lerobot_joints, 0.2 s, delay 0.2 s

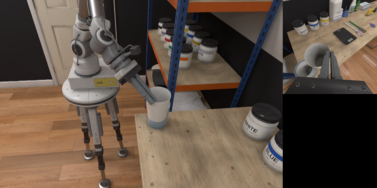R joints -58 14 -43 115 -101 -36 -92, 500 281 252, 44 61 -66, 78 -62 -6, 4. Torso joints 322. Camera 975 189 651, -78 9 -61, 11 99 2
{"j1.pos": -57.7, "j2.pos": 14.2, "j3.pos": -43.3, "j4.pos": 115.5, "j5.pos": -101.2, "j6.pos": -36.2, "j7.pos": -91.6, "grip.pos": 4, "t1.pos": 322.1}

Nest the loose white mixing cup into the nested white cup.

{"j1.pos": -64.2, "j2.pos": 3.8, "j3.pos": -39.6, "j4.pos": 124.4, "j5.pos": -106.7, "j6.pos": -30.2, "j7.pos": -90.4, "grip.pos": 1, "t1.pos": 322.1}
